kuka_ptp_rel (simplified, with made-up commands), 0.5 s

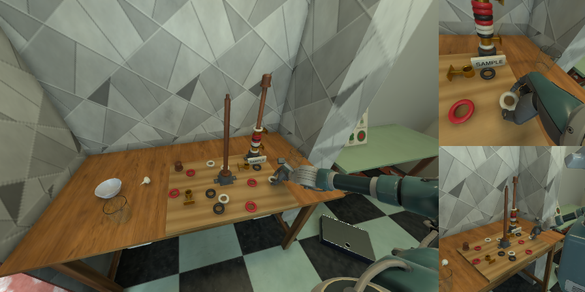R joints 44 95 -75 102 -144 26 -72, 474 -502 42, 35 29 -89, 64 -77 0, 29, tips 15 16 124, 16 76 125, 6 45 63, -10 41 57, -22 42 51. Torso joints 671. Base. Head -25 35. Camera 132 -43 609, 74 -34 -58, -42 -91 0

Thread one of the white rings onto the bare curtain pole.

PTP_REL {A1 8.48, A2 3.37, A3 8.43, A4 8.71, A5 16.90, A6 14.95, A7 -14.13}
GRIP(14.2)
SET_thumb({thumb_x 1.0, thumb_y 1.0, thumb_z 1.0})
SET_ring({ring_x 0.5, ring_y 1.5, ring_z -1.4})
